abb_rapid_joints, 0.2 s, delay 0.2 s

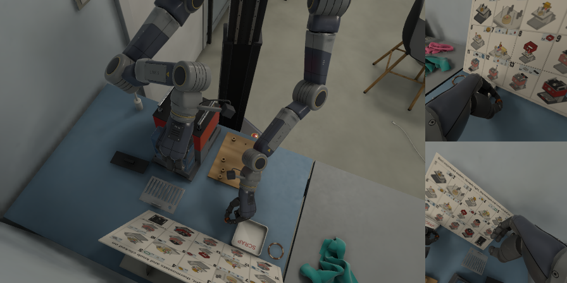R joints 35 64 -61 101 30 -105 58, 543 -190 383, 0 0 -100, 94 -35 0, 15, tips 15 31 125, 23 61 126, 6 61 125, -10 40 66, -21 39 59. L joints -1 32 -52 46 -16 -30 106, 614 -35 60, 25 -53 -81, -90 -43 0, 0, tips 15 -38 124, 17 -57 125, 6 -45 63, -10 -43 56, -22 -41 51. Torso joints 728. Base. Camera 856 -119 1068, -48 1 -88, -4 100 4
T_ROB_R: MoveAbsJ [34.8,64.5,-60.8,101.1,29.8,-105.0,58.1], vmax, fine, tool0;
T_ROB_R: g_MoveTo 15.0;
T_ROB_R: Set_thumb [14.7,31.4,124.6];
T_ROB_R: Set_index [23.4,61.4,125.7];
T_ROB_R: Set_middle [6.1,61.4,124.8];
T_ROB_R: Set_ring [-9.7,40.5,65.9];
T_ROB_R: Set_little [-21.1,39.0,59.5];
T_ROB_L: MoveAbsJ [-0.9,32.5,-52.3,46.2,-15.7,-29.7,106.2], vmax, fine, tool0;
T_ROB_L: g_MoveTo 0.0;
T_ROB_L: Set_thumb [15.2,-37.7,123.8];
T_ROB_L: Set_index [16.6,-56.5,125.3];
T_ROB_L: Set_middle [6.4,-44.9,62.9];
T_ROB_L: Set_ring [-10.1,-42.8,55.9];
T_ROB_L: Set_little [-21.9,-41.4,51.2];
Set_torso [727.6];
Set_base [0.0,0.0,0.0];

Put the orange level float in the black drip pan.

T_ROB_R: g_MoveTo 14.9;
T_ROB_R: Set_thumb [14.8,30.8,123.7];
T_ROB_R: Set_index [23.3,61.3,125.7];
T_ROB_R: Set_middle [6.1,61.5,124.8];
T_ROB_R: Set_ring [-9.8,40.5,65.9];
T_ROB_R: Set_little [-20.9,38.9,59.5];
T_ROB_L: MoveAbsJ [10.7,25.3,-54.7,74.5,-14.1,-51.2,97.4], vmax, fine, tool0;
T_ROB_L: Set_thumb [16.1,-47.4,120.7];
T_ROB_L: Set_index [18.1,-45.5,121.3];
T_ROB_L: Set_middle [6.3,-44.9,62.7];
T_ROB_L: Set_ring [-10.2,-43.2,55.6];
T_ROB_L: Set_little [-21.5,-41.5,51.3];
Set_base [-0.3,0.0,0.0];
